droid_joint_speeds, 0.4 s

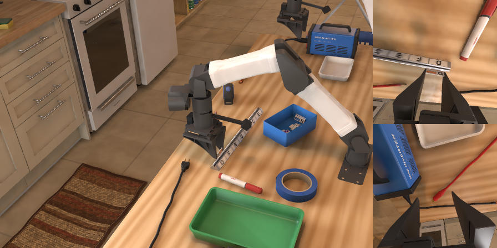R joints 1 24 75 79 90 -1, 401 -292 120, 2 0 -100, -4 100 0, 75. L joints -22 43 63 75 89 -24, 435 465 43, 0 -2 -100, 5 100 -2, 39. Camera -18 1398 873, 42 -70 -57, -88 -47 -7

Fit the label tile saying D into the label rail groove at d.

[0.00, 0.00, 0.00, 0.00, 0.00, 0.00, 0.00, 0.00, 0.01, -0.02, 0.00, 0.00, 0.00, 0.49]
